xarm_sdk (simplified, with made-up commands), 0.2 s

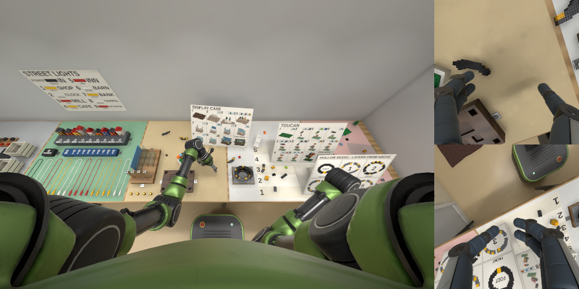R 223 -499 237, 0 0 -100, 38 93 0, 24, tips 0 -21 146, 12 20 147, -12 20 147. L 475 62 57, 7 -3 -100, -56 -83 -2, 108, tips 0 63 146, 12 -62 147, -12 -62 147. Base. Head 0 59. Camera 100 -1 960, 51 0 -86, 0 -100 0
right.set_servo_cartesian([222.7, -499.4, 237.1, 179.8, -0.1, 157.8])
right.set_gripper_position(161)
right.move_thumb(0.0, -21.2, 145.9)
right.move_index(11.5, 19.9, 146.6)
right.move_middle(-11.5, 19.6, 146.9)
left.set_servo_cartesian([474.9, 62.1, 56.9, -179.0, -4.1, -34.0])
left.set_gripper_position(728)
left.move_thumb(0.0, 63.4, 145.8)
left.move_index(11.5, -61.9, 147.0)
left.move_middle(-11.5, -61.5, 146.8)
base.move(0.0, 0.0, 0.0)
head.move(0.0, 59.0)

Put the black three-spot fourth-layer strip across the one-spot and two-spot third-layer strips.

right.set_servo_cartesian([222.7, -499.4, 237.2, 179.9, -0.1, 157.8])
right.set_gripper_position(164)
right.move_index(11.5, 20.2, 147.4)
right.move_middle(-11.5, 19.7, 146.8)
left.set_servo_cartesian([483.1, 68.9, 70.0, -174.6, -8.5, -54.2])
left.set_gripper_position(593)
left.move_thumb(0.0, 52.3, 145.8)
left.move_index(11.5, -50.8, 147.0)
left.move_middle(-11.5, -50.5, 146.8)
base.move(0.1, -0.1, 0.0)
